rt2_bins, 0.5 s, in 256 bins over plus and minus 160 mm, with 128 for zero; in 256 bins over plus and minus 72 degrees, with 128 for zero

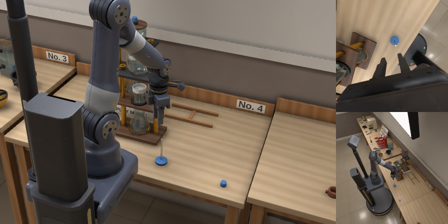R 329 -106 944, 1 -1 -100, -73 -68 0, 34. Base. Camera -970 -592 1878, 79 27 -55, 35 -94 4

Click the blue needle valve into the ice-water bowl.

0 125 112 87 129 129 122 175 128 128 128
